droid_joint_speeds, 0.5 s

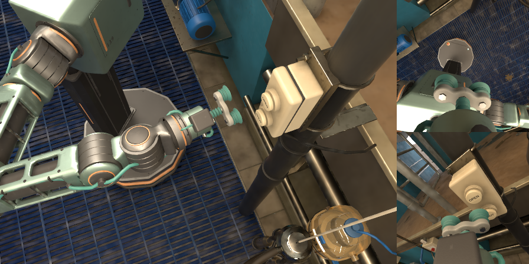R joints 129 71 71 116 10 -14 -48, 557 -218 1418, 59 81 -4, 73 -55 -41, 40. L joints 162 2 56 74 -68 -107 121, 317 -29 1510, 0 0 -100, 0 -100 0, 40. Torso joints 784. Camera 622 -524 2011, -16 35 -92, 91 42 1

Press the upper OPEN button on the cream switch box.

[-0.03, 0.01, 0.00, 0.06, -0.08, 0.10, 0.00, 0.00, 0.00, 0.00, 0.00, 0.00, 0.00, 0.00, 0.00, 0.00, 0.000]
